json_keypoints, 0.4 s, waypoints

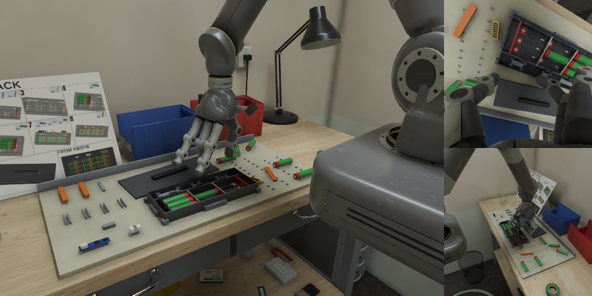R 526 21 87, -1 3 -100, -22 97 4, 69, tips 0 -47 176, 30 113 166, 0 45 178, -30 122 159. Base. Camera -79 515 436, 71 -59 -39, -64 -77 1
{"arm": {"points": [527.5, 17.0, 206.8, 536.2, -22.5, 85.3, 516.4, 64.7, 88.5], "thumb": [0.0, -47.3, 176.0], "index": [30.3, 113.2, 166.5], "middle": [0.0, 45.4, 178.1], "ring": [-30.3, 122.4, 159.1]}, "base": [0.0, 0.0, 0.000]}

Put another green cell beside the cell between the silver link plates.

{"arm": {"points": [604.5, -98.7, 193.4, 631.6, -129.5, 72.1, 572.4, -61.9, 74.9], "thumb": [0.0, -47.7, 176.0], "index": [30.3, 119.2, 161.3], "middle": [0.0, 45.9, 178.1], "ring": [-30.3, 124.8, 156.8]}, "base": [0.2, 0.0, 0.000]}
